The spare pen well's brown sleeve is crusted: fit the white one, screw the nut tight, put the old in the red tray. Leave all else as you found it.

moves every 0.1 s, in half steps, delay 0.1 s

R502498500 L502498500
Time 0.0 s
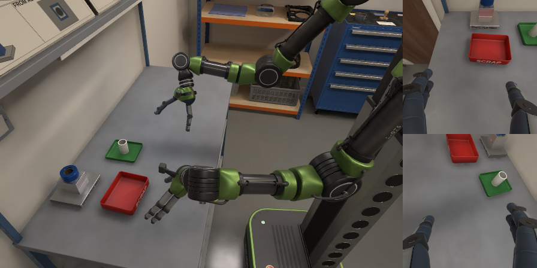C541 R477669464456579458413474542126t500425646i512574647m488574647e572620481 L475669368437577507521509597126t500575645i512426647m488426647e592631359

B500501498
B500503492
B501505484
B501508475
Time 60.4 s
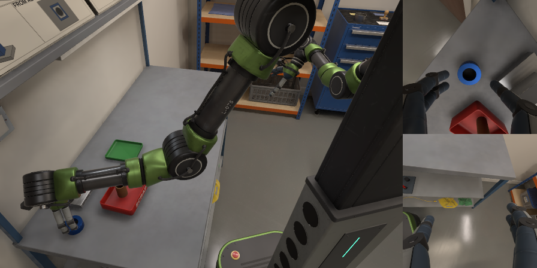C541 R597669542447579530515474595126t500425646i512574647m488574647e640620456 L403683360500600500454500589073t500546645i512455646m488455646e495622368

hold
hold
hold
hold
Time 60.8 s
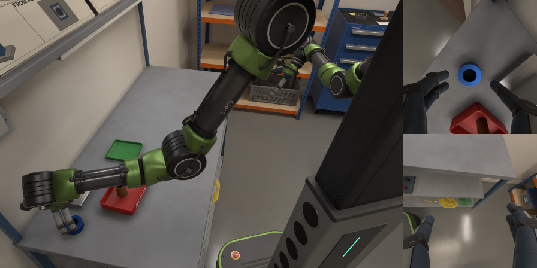C541 R597669542447579530515474595126t500425646i512574647m488574647e640620456 L403683359500600500454500589073t500546645i512455646m488455646e494622368

L502514498t500496500i500505500m500505500
L504530498t500493500m500506500
L504544498t500497500i500503500m500503500
L504546498t500493499i500506500m500506500
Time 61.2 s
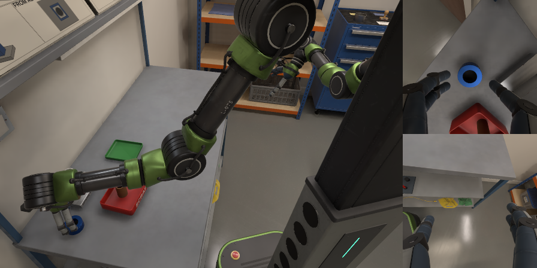C541 R597669542447579530515474595126t500425646i512574647m488574647e640620456 L403685359500600500454500589067t500542646i512458646m488459646e494622368

L504544500502500500500t500501500i500501500m500501500
L504538500t500501500
L502524498m500498500
L502510498
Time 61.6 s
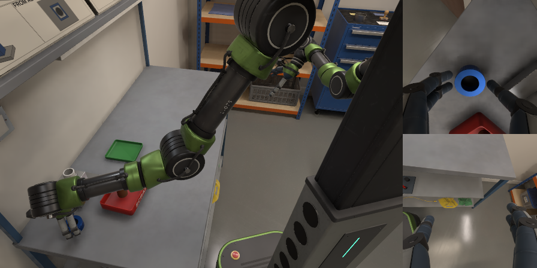C541 R597669542447579530515474595126t500425646i512574647m488574647e640620456 L404693359500600501454500589062t500540645i512461646m488461646e493621367

L502502498
Lt500496500i500504500m500504500
Lt500489500i500511500m500511500
Lt500492500i500506500m500506500
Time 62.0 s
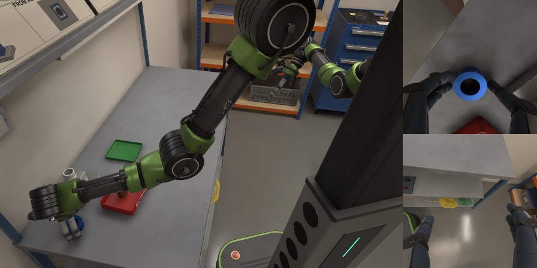C541 R597669542447579530515474595126t500425646i512574647m488574647e640620456 L404695359500600501454499589059t500539645i512462647m488462646e493621367

Lt500498500i500502500m500502500
Lt500494499i500504499m500505499
Lt500482495i500514497m500514497
Lt500472491i500522495m500522495
Lt500471490i500524494m500524494
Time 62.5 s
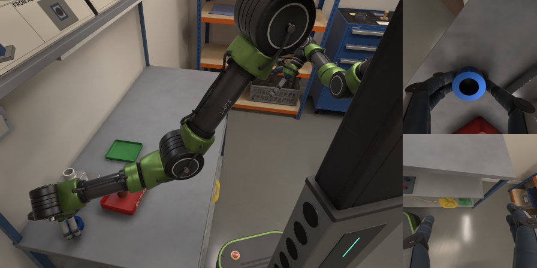C541 R597669542447579530515474595126t500425646i512574647m488574647e640620456 L404695359500600501454499589048t500532645i512467646m488467646e493621367

Lm500525494
Lt500473491i500523494m500524494
Lt500474491i500522494m500523494
Lt500474492m500522495
Lt500475492i500521495
hold
Lm500521495
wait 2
L504496502t500476493
L504494502
hold
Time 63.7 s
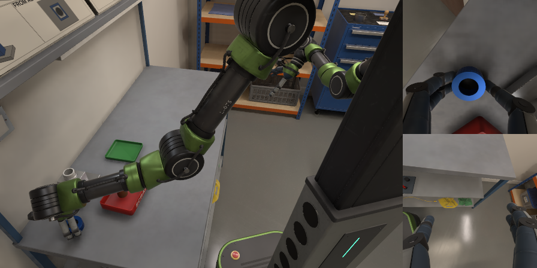C541 R597669542447579530515474595126t500425646i512574647m488574647e640620456 L404695359500600501454499589047t500532644i512468646m488467646e493621367

hold
hold
L504476500
L502452504
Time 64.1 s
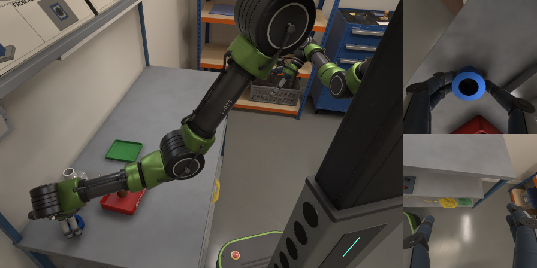C541 R597669542447579530515474595126t500425646i512574647m488574647e640620456 L404694360500600501454499589047t500532645i512468646m488467646e493621367

L501422516
L501402530500502500500
L501390544
L498388556
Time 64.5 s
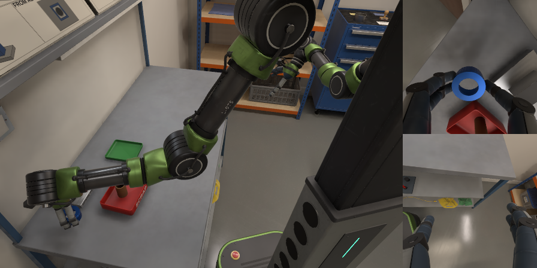C541 R597669542447579530515474595126t500425646i512574647m488574647e640620456 L404682363500600501455499589047t500532645i512468646m488467646e495623369

L496402572500502500500
L495420590
L495446608
L494468618500502498500
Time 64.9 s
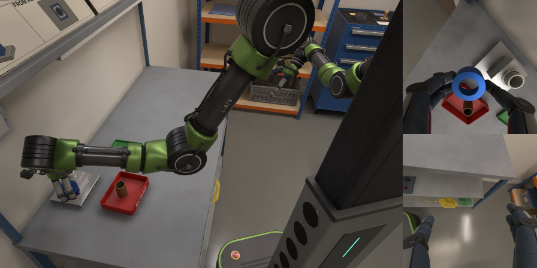C541 R597669542447579530515474595126t500425646i512574647m488574647e640620456 L403666376500600500456500590047t500532644i512468646m488467646e495623373

L496486616
L497494604
L497496582502502502500
L498498560
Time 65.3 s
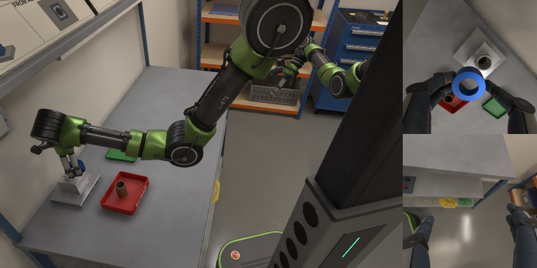C541 R597669542447579530515474595126t500425646i512574647m488574647e640620456 L402663395501600500456501590047t500532644i512468646m488467646e494623379

L499498534
L502498514
hold
hold
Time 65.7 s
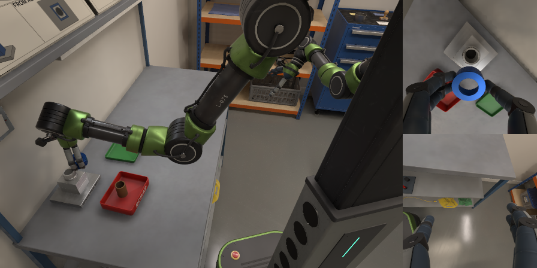C541 R597669542447579530515474595126t500425646i512574647m488574647e640620456 L402663401500600500457500590047t500532644i512468646m488467646e494623382

L496498496500492500500
L490502494500484500500
L480504489500472500500
L474508485500464500500
L469508483500458500500
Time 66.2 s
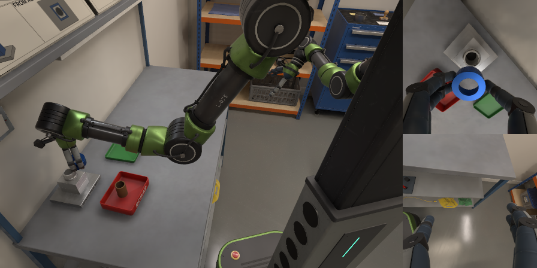C541 R597669542447579530515474595126t500425646i512574647m488574647e640620456 L400664401500600500450500587047t500532644i512468646m488467646e494623382

L469508483500456500500
L470510485500456500500
L476512487500456502500
L486516492500456502500
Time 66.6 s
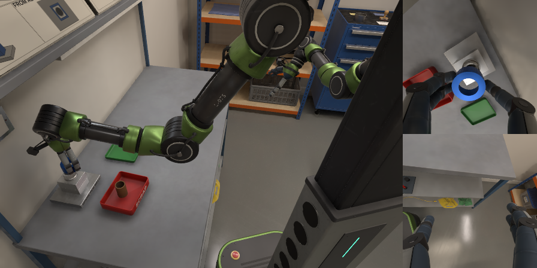C541 R597669542447579530515474595126t500425646i512574647m488574647e640620456 L394666398501600501430500572047t500532644i512468646m488467646e492622382

L494518494498456502500
L500520496498460500500
L502518498500466500500
L502516498500476500500
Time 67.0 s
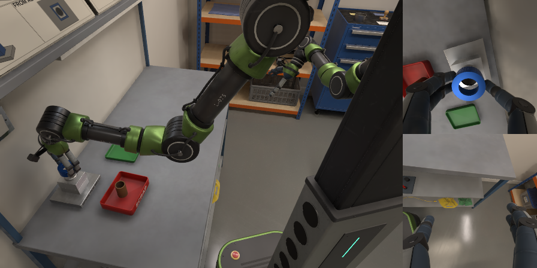C541 R597669542447579530515474595126t500425646i512574647m488574647e640620456 L392669397500600500414500552047t500532644i512468646m488467646e493622383

L502514498500486502500
L502516498
L504516498
L504512500
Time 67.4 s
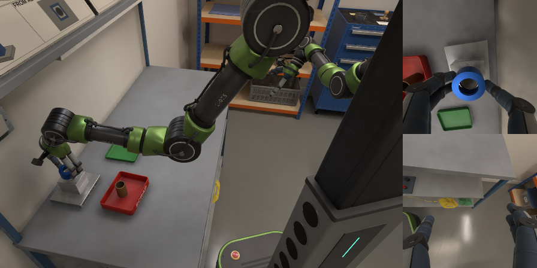C541 R597669542447579530515474595126t500425646i512574647m488574647e640620456 L392672397500600500409500542047t500532644i512468646m488467646e494623384

L502504500500500500500
hold
hold
hold
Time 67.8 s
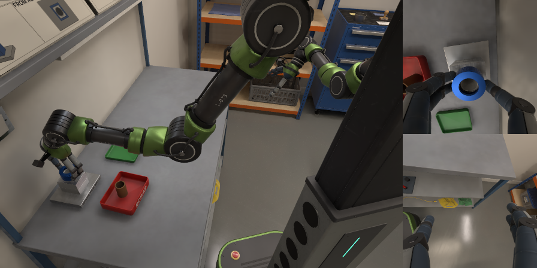C541 R597669542447579530515474595126t500425646i512574647m488574647e640620456 L392674397500600500409500542047t500532645i512468646m488467646e494623384

L504502500500540500500
L504502500500582500500
L504502500502614500500
L504502498502626500500
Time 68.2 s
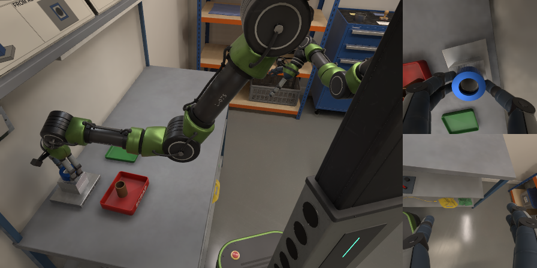C541 R597669542447579530515474595126t500425646i512574647m488574647e640620456 L392674397501600499418501557047t500532645i512468646m488467646e492622383

L502502498502628500500
L502502498502628500500
L502502498502628500500t500477494i500520495
L502502498502628500500
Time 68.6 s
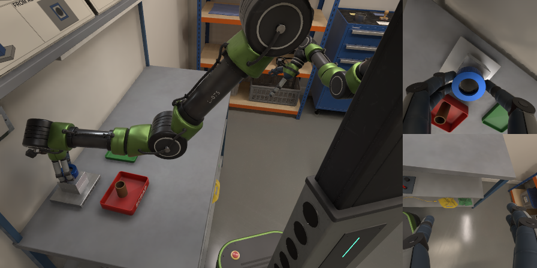C541 R597669542447579530516474595126t500425646i512574647m488574647e640620456 L392674397500600499477501597047t500532645i512468646m488467646e482616381

L500502498502628498500
L500502498502622498500t500482496i500515497m500516497
L502498498502586498500t500494499i500505499m500505499
L502496498502538498500t500500499i500499500m500499500
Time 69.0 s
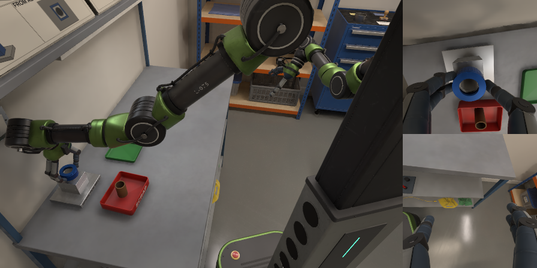C541 R597669542447579530516474595126t500425646i512574647m488574647e640620456 L392674397500600499548501588047t500532645i512469646m488468646e469604381

L502496498502472498500t500501500i500497500m500497500
L502496496500418500500t500502500i500496500m500496500
L504496496500382500500
L506496498500368500500m500499500
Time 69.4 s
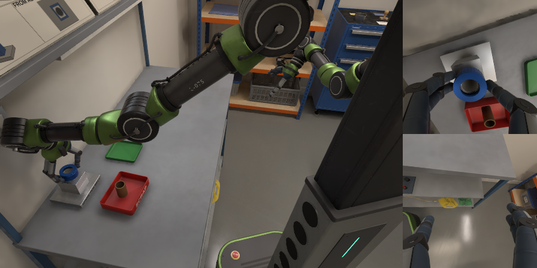C541 R597669542447579530515474595126t500425646i512574647m488574647e640620456 L392674397500600500547500588053t500536645i512466646m488465646e469604381

L506496498502364500500
L504498500500364502500
L504498500500364502500
L504498500500366502500t500498499
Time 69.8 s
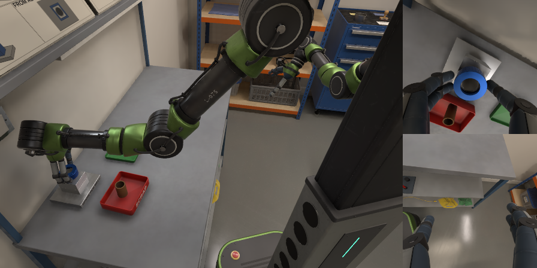C541 R597669542447579530515474595126t500425646i512574647m488574647e640620456 L392674396501600500471501596055t500537645i512464646m488464646e483616380

L504498500500366502500
L502498500500372502500t500500501i500504500m500504500
L502496500500408502500i500505500m500505500
L502498500500458502500
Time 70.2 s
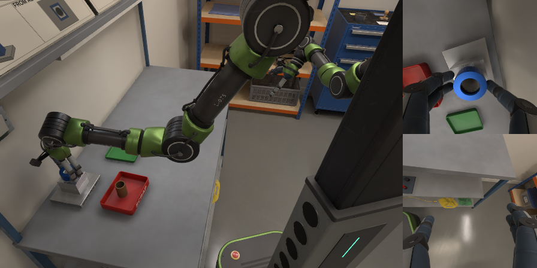C541 R597669542447579530515474595126t500425646i512574647m488574647e640620456 L392674397501600500412501548054t500536645i512465646m488465646e493623383

L502498500500528502500i500504500m500505500
L502500500500582500500t500494499m500504500
L502498498500620500500t500482496i500512498m500512498
L500498498502634500500t500471491i500521495m500519495
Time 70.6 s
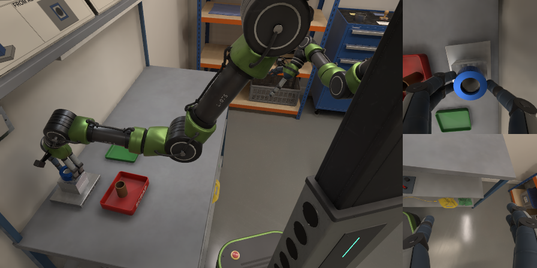C541 R597669542447579530515474595126t500425646i512574647m488574647e640620456 L393674397501600500411501546051t500536646i512468646m488469646e494623383

L500498498502638500500t500470490i500523494m500521494
L500496498504638500500i500524493m500522493
L500496498504638500500t500472491m500522494
L500496498504638500500t500473492i500523494m500521494
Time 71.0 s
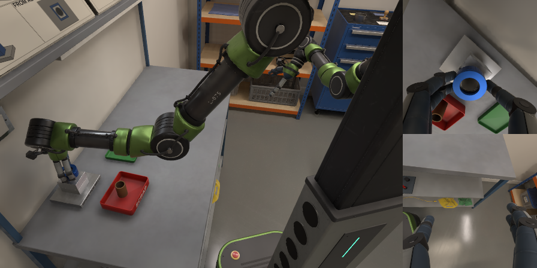C541 R597669542447579530515474595126t500425646i512574647m488574647e640620456 L392674397501600498469502595047t500533645i512469646m488469646e484617381

L500496498504638500500t500474492
L500496500504630500500t500480495i500517496m500515496
L502494500502592498500t500493499i500506499m500505499
L502494500502542498500t500501500i500499500m500499500
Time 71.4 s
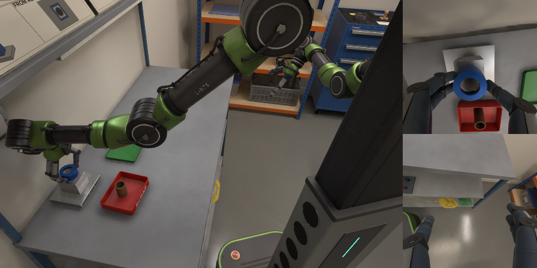C541 R597669542447579530515474595126t500425646i512574647m488574647e640620456 L392674397499600499546501589047t500534645i512469646m488470646e470604381

L502496500502474498500t500501500i500498500m500498500
L502496500500418500500t500502500i500497500m500497500
L504496498500382500500
L506496498500368500500
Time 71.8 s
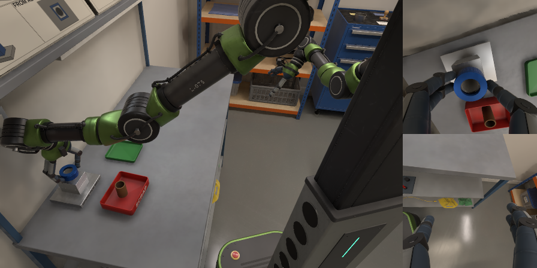C541 R597669542447579530515474595126t500425646i512574647m488574647e640620456 L392674397500600500547500588053t500537645i512467646m488467646e469604381

L506496498502366500500
L504498500502364500500i500498500m500498500
L502498500502364502500
L502500500500364502500
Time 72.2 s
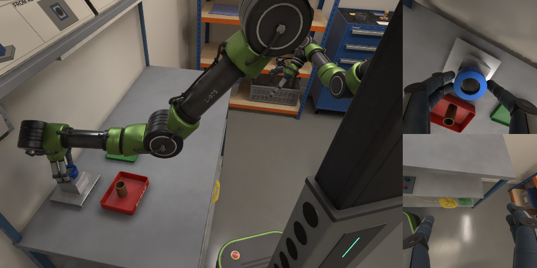C541 R597669542447579530515474595126t500425646i512574647m488574647e640620456 L392674396501600499472501596055t500537645i512465646m488466646e483616380

L504498500500366502500
L504498500500372502500t500496500i500504500m500504500
L502496500500408502500t500495500i500505500
Lm500504500
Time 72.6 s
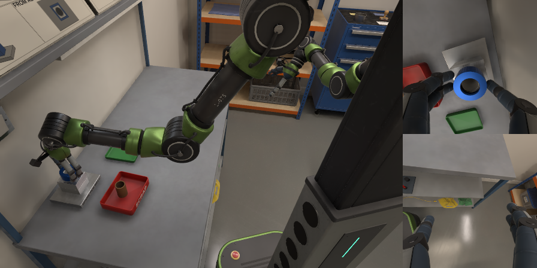C541 R597669542447579530515474595126t500425646i512574647m488574647e640620456 L392674397501600500412501548055t500537645i512465646m488465646e493623383

L502498500498484502500t500501500i500505500m500504500
Lt500490498i500508499m500508499
Lt500478494i500516496m500516496
L502498498500500500500t500469490i500523494m500523494
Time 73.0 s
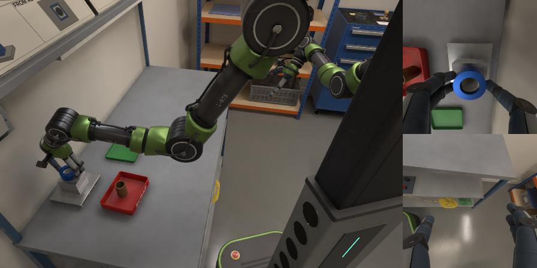C541 R597669542447579530515474595126t500425646i512574647m488574647e640620456 L392674397500600500404500528050t500535645i512468647m488468646e495624384

Lt500471490
Li500523494m500523494
L504498498500524500500t500473491i500522494m500522494
L504498498500566500500t500474492
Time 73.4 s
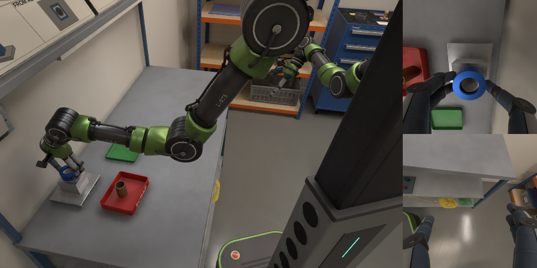C541 R597669542447579530515474595126t500425646i512574647m488574647e640620456 L392674397500600500404500528047t500532644i512468646m488469646e495624384

L504498498500606500500
L504498498502628500500i500521495m500521495
L502498498502636500500t500475493m500520495
L502498498502638500500
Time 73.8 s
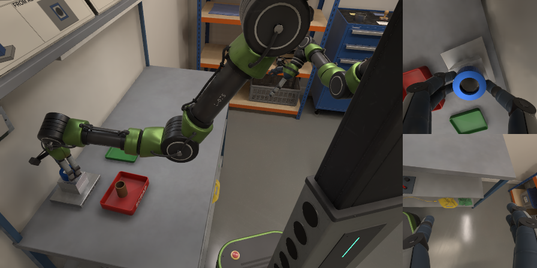C541 R597669542447579530515474595126t500425646i512574647m488574647e640620456 L392674397501600499428501569047t500533644i512469646m488469646e491621382

L502498498502638500500
L502498498502638500500
L502498498502638500500
L500498498502638498500
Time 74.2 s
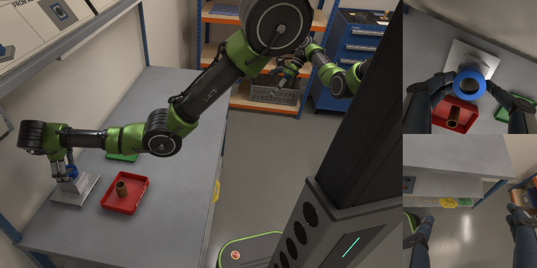C541 R597669542447579530515474595126t500425646i512574647m488574647e640620456 L392674397500600499499501600047t500533644i512469646m488469646e479613380

L502498498502614498500t500487497i500510498m500510498
L502498498502570498500t500499500i500500501m500500501
L502498498502506498500t500501500i500498500m500498500
L502498498500442500500t500502500i500497500m500497500
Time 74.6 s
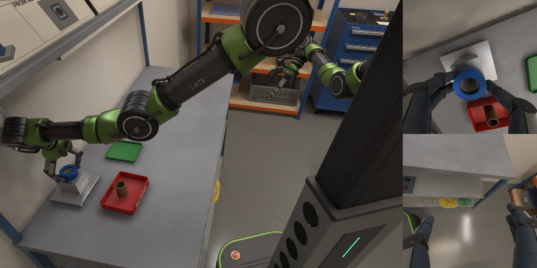C541 R597669542447579530515474595126t500425646i512574647m488574647e640620456 L392674397500600500562500579048t500534645i512468647m488468646e466600381

L502498498500396500500t500502500
L504496498500372500500i500498500m500498500
L504496498500366500500
L504496500500364500500
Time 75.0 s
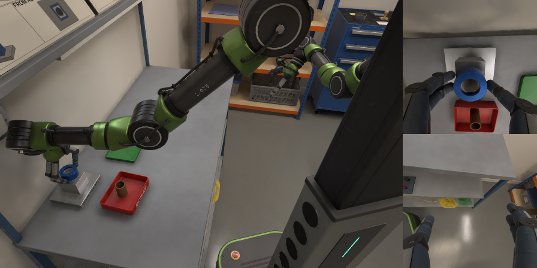C541 R597669542447579530515474595126t500425646i512574647m488574647e640620456 L392674397500600500521500598054t500537645i512465647m488466646e474609380

L504498500500366500500t500499500
L504498500500366502500
L504498500500366502500i500499500m500499500
L504498500500364502500
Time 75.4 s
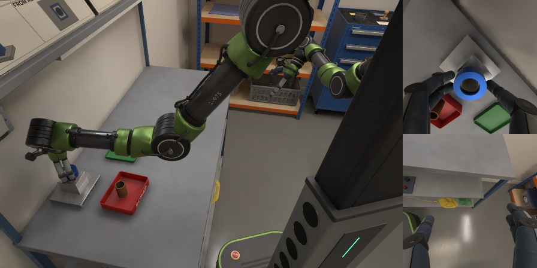C541 R597669542447579530515474595126t500425646i512574647m488574647e640620456 L392674396502600499445501583054t500537645i512465647m488465646e488619381

L502498500500388502500t500500501i500505500m500505500
L502498500500430504500i500505500m500505500
L502498500500494502500i500505500m500505500
L502498500500558500500t500497500i500502500m500502500
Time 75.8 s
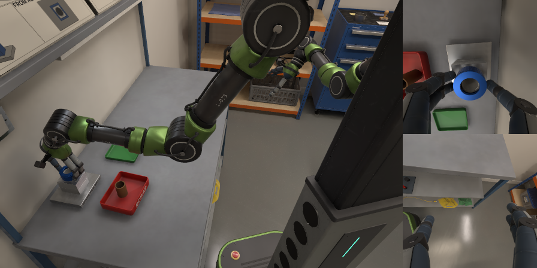C541 R597669542447579530515474595126t500425646i512574647m488574647e640620456 L392674397501600500405501531052t500537645i512467647m488467647e495623384

L502498498500604500500t500487497i500509498m500509498
L500498498500628500500t500476494i500517496m500517496
L500498498502636502500t500470490i500523493m500523494
L500498498502638500500t500472491m500521494
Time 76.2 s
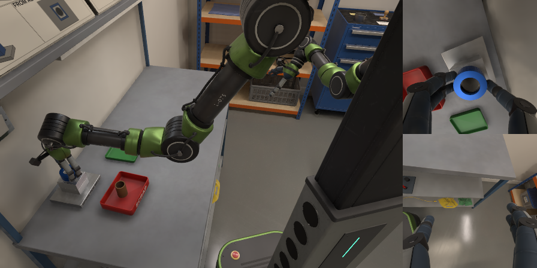C541 R597669542447579530515474595126t500425646i512574647m488574647e640620456 L392674397501600499427501569048t500534645i512469646m488469646e491621382

L502496498504638500500t500472491i500524493m500523494
L500496498502638500500t500473492i500523494m500522494
L500496498504638500500t500474492i500522494
L500496498502638500500i500521494m500521494
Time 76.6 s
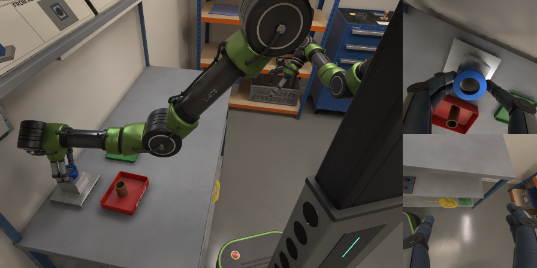C541 R597669542447579530515474595126t500425646i512574647m488574647e640620456 L392674397500600499498501600047t500533645i512469646m488469646e479613380

L502496500502614498500t500487497i500511498m500511498
L502496500502572498500t500499500i500500501m500500501
L502496500502508498500t500501500i500498500m500498500
L502496500502444500500t500502500i500497500m500497500
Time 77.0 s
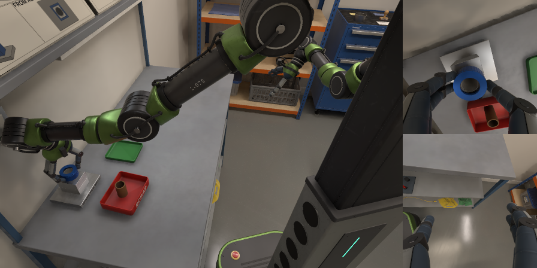C541 R597669542447579530515474595126t500425646i512574647m488574647e640620456 L392674397500600499561501579049t500535645i512469647m488469646e466601382

L502496498500396500500t500502500
L504496498500372500500i500498500
L506496498502366500500m500499500
L506498500502364500500i500498500m500498500
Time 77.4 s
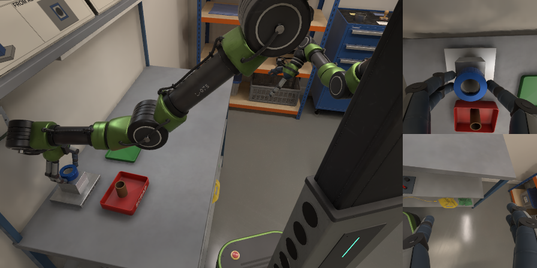C541 R597669542447579530515474595126t500425646i512574647m488574647e640620456 L392674397500600499521501598054t500537645i512466647m488466646e474609380

L504498500502364500500t500499500i500498500
L504498500500366500500m500498500
L504498500500366502500
L504498500500366502500t500500501i500499500
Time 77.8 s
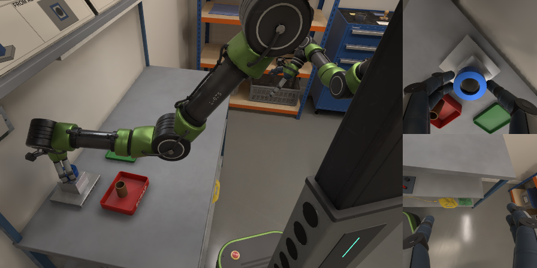C541 R597669542447579530515474595126t500425646i512574647m488574647e640620456 L392674397501600500453501588055t500537645i512465647m488465646e488619381

L502498500500388504500i500505500m500505500
L500498500500430504500
Li500505500
L502498500498492500500t500499500i500501500m500501500
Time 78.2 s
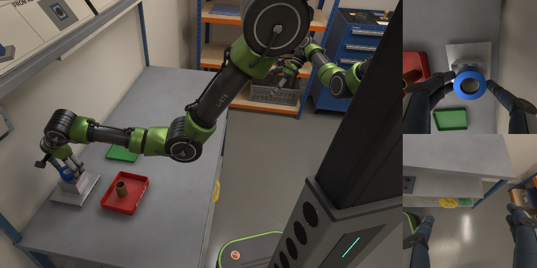C541 R597669542447579530515474595126t500425646i512574647m488574647e640620456 L392674397500600501405500531053t500537646i512467647m488467646e495623384

Lt500491498i500506499m500506499
Lt500481495i500514497m500514497
L502498498500500500500t500472491i500522494m500522494
Lt500472490i500523493m500523493
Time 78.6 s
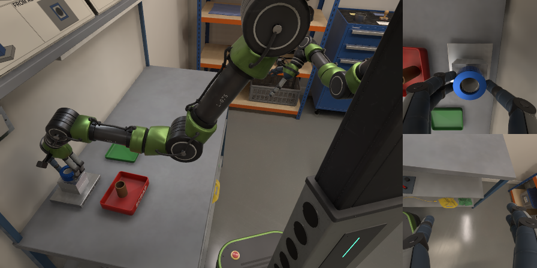C541 R597669542447579530515474595126t500425646i512574647m488574647e640620456 L392674397500600500404500528048t500534645i512468646m488468646e495624384

L504498498500506500500t500472491i500524493m500524493
L504498498500544500500t500473492m500523494
L504498498500588500500t500474492i500523494
L504498498502620500500
